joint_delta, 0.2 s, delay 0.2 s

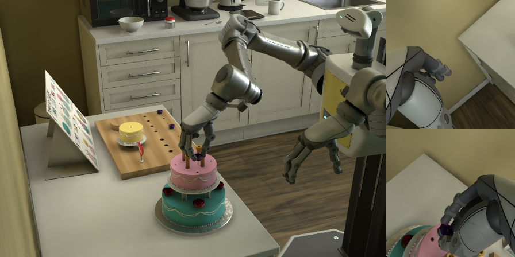R joints 116 20 -92 86 79 -67 87, 663 190 244, 0 0 -100, 99 15 0, 15, tips 16 33 134, 26 65 135, 6 63 135, -11 47 60. L joints 83 119 -64 103 -71 69 -172, 463 500 343, 0 0 -100, -100 0 0, 104, tips 9 10 133, 25 -112 135, 6 -113 135, -11 -113 131. Torso joints 583. Base. Camera 956 1390 947, -20 -87 -45, -97 23 -1

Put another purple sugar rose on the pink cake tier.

R492498496505486506510486t498507498i499496499m500497499r500500500 L500501499500501499499500 B500500500
